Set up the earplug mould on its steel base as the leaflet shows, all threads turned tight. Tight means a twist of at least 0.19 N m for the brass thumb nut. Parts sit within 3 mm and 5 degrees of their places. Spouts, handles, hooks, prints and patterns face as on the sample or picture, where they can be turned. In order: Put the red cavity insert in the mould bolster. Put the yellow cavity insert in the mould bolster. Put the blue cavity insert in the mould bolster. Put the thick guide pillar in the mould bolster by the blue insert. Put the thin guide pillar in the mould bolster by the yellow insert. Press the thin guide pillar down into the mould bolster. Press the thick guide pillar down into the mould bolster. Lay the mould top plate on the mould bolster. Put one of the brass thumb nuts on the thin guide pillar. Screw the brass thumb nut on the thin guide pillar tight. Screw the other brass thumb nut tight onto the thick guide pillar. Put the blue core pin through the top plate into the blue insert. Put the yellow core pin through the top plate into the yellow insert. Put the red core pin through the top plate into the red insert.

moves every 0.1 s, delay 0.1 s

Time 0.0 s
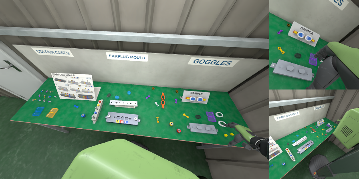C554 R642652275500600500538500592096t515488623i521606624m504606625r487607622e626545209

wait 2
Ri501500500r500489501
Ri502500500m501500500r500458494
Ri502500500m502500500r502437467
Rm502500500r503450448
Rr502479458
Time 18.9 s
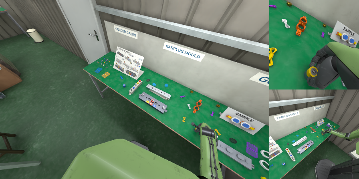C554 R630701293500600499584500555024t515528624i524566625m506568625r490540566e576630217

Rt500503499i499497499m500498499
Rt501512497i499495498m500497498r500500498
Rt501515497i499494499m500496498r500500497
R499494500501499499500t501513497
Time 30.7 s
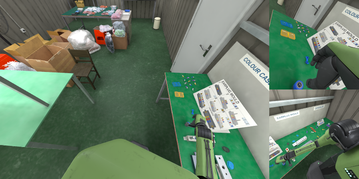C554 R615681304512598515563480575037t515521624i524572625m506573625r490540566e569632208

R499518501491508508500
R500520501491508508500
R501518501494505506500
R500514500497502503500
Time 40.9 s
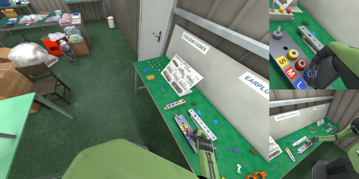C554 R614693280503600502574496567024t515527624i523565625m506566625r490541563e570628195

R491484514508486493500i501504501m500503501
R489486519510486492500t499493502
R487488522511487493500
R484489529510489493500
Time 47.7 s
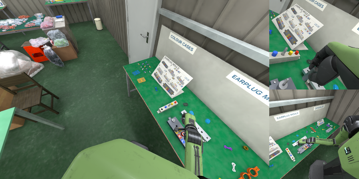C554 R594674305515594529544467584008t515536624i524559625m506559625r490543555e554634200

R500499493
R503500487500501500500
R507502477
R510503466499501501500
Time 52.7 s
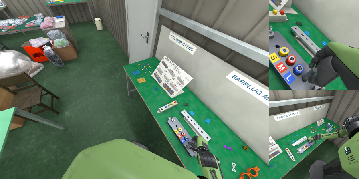C554 R605687267502600503570496571018t515531624i525564625m506564625r490543556e570620178

R500487501499505501500t500499500r500499505
R500486501498506501500r500499505
R500487500498506501500r500499504
R500490500499505501500r500499503
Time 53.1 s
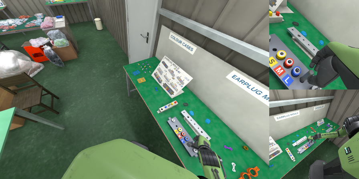C554 R605681267501600501575499566020t515530624i524565625m506564625r490541564e573619178

R500494501500503501500
R500497500
R500499500500501500500
hold
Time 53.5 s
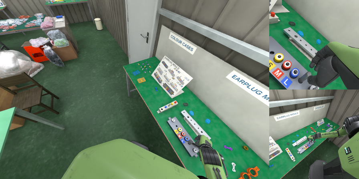C554 R605679267500600500578500563020t515530624i524565625m506564625r490540566e573619179

hold
hold
R499499502500498499500t500498500i500501500m500502500
R498499504501495498500
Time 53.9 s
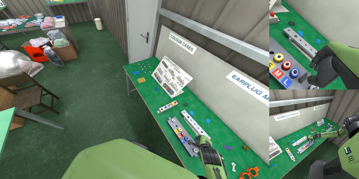C554 R605679267500600500578500562020t515530624i524565625m506564625r490540566e573619179

R497499508502492497500i500501500
R496499511504489496500
R495499515506486495500
R493499517507485494500
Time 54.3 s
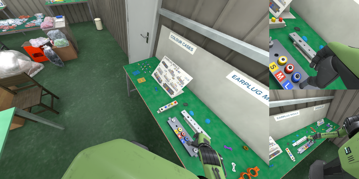C554 R604678271504600505569494572023t515528624i524566625m506566625r490540566e572619179

R492499520508485493500
R492499523510487493500
R491499528511489494500
R489498534510491494500
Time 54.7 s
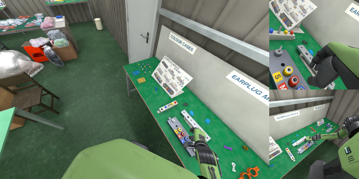C554 R601678281512597519551478583023t515528624i524566625m506566625r490540566e568622180

R486498541507495496500
R485497547
R485497550501499499500
R485497550501498500500
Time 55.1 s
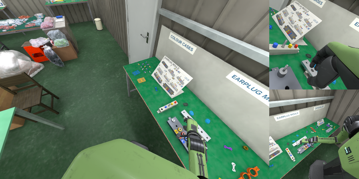C554 R595677300515595528544468584023t515528624i524566625m506566625r490540566e558631193

R485497549501497500500
R486497548500496500500
R486498547495496502500
R487500546490496505500
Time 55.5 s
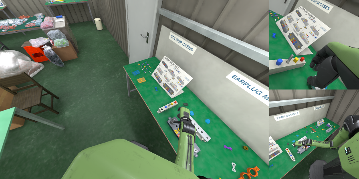C554 R589676321514595529540468586023t515528624i524566625m506566625r490540566e549636214

R489501543487496506500
R490503538486495507500
R491506533486495506500
R493509528487495505500
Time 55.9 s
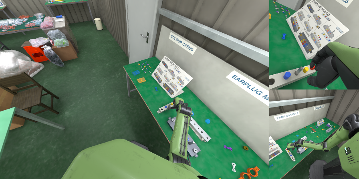C554 R583678339503600507535492593023t515528624i524566625m506566625r490540566e549633244

R496511517492497503500
R497511508497499501500
R498507501
hold
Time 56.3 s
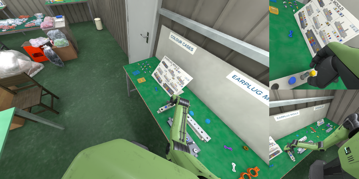C554 R582682343500600500532500595023t515528624i524566625m506566625r490540566e551631251

R500500499500500500500
hold
hold
R500502502
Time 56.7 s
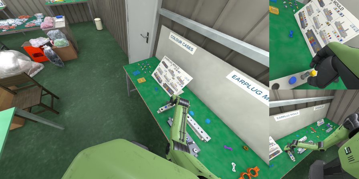C554 R582682343500600500532500595023t515528624i524566625m506566625r490540566e551631251

R500505503
R501511503
R501516503
R500519502
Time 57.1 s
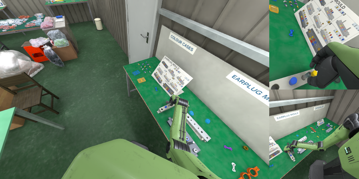C554 R582685345500600500532500595023t515528624i524566625m506566625r490540566e551630253

R500518501t500505500i500496500m500496500
R500513500i500495500m500495500
R500508500t500505500i500495500m500495500
R500504500t500504500i500494500m500495500
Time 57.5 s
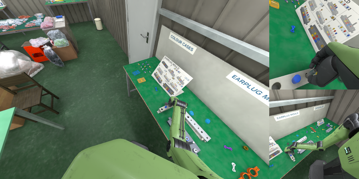C554 R582692345500600500532500595015t515532624i524562626m506562625r490540566e552629254

Rt500504500i500495500m500495500
Rt500504500m500495500
Rt501504499i500498499m500498499
R500499500t501508497i499496498m500497498r500500498
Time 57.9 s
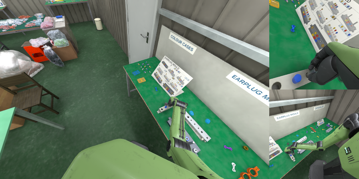C554 R582693345500600500532500595007t515536625i524557626m507557625r490540566e552629254

R500494500t501513495i499494497m499495497r500500497
R500488500t501511496
R499482500i499494498r500500497
R499478499502500500500t501507498m500497499r500500497
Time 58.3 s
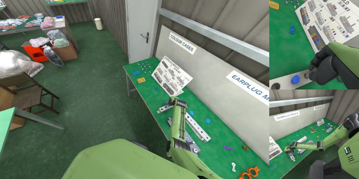C554 R582689345500600500532500595003t515538623i524556625m506556624r490540563e552630254

R500475496506501498500t501508497m500496498
R501474490510502496500t501509497i498494498r500500497
R502476480513503495500
R502480470515504494500r500501497
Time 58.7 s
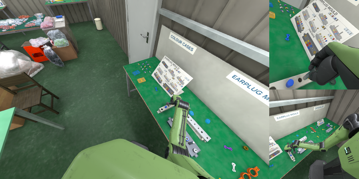C554 R583679342504599511534489593003t515538623i524556625m506556624r490540559e550632247

R503486462515504494500
R505491458513504494500
R506495454508504497500r500501499
R507498452501504500500
